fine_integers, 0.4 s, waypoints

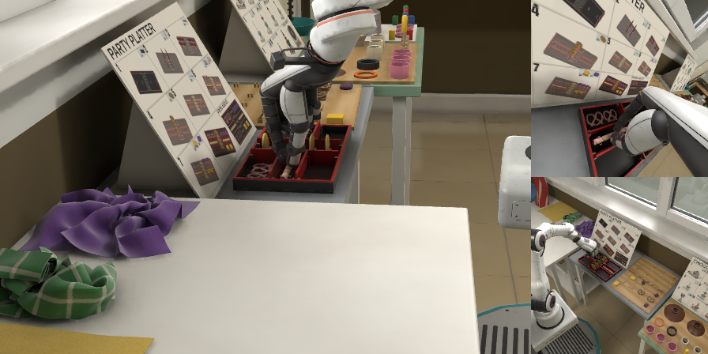R 539 228 774, 0 -1 -100, 74 -67 1, 0, tips 21 54 177, 23 79 178, 9 61 106, -14 57 94, -30 56 85. Base. Camera 168 1582 1266, 27 -89 -35, -96 -28 -4
53885,22761,77397,28622,12781,-46,0,2137,5411,17659,2295,7895,17834,884,6148,10563,-1398,5699,9419,-3032,5553,8483,0,0,0

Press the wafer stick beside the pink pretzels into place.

53893,22764,77061,28622,12782,-24,0,2123,5367,17698,2257,7952,17800,899,6155,10515,-1410,5684,9461,-3013,5583,8412,-6,3,0
